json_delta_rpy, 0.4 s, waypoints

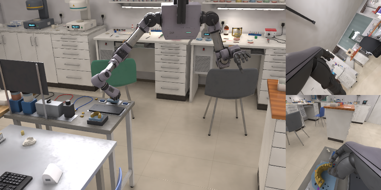R 282 -482 50, -51 2 -86, 26 96 -13, 5, tips 15 31 125, 21 59 126, 5 44 68, -12 41 59, -27 39 54. L 559 337 376, 80 19 -57, -60 25 -76, 96, tips 15 12 123, 26 -105 124, 5 -106 125, -16 -106 122, -40 -102 103. Base. Camera 2286 -148 958, -91 -6 -40, -5 100 -3

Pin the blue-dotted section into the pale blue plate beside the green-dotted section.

{"right": {"position": {"x": 0.0, "y": 0.0, "z": -6.0}, "grip": 0.00, "thumb": {"thumb_x": 1.3, "thumb_y": 5.5, "thumb_z": -1.2}, "index": {"index_x": -1.0, "index_y": -5.1, "index_z": -1.7}, "middle": {"middle_x": 0.0, "middle_y": 0.0, "middle_z": 0.1}, "ring": {"ring_x": -0.1, "ring_y": 0.0, "ring_z": 0.1}, "little": {"little_x": -0.2, "little_y": -0.1, "little_z": 0.1}}, "left": {"position": {"x": -0.2, "y": 0.9, "z": 0.2}, "middle": {"middle_x": 0.0, "middle_y": 0.1, "middle_z": 0.0}}, "base": {"forward": -0.3, "left": 0.2, "turn_left": 0.0}}
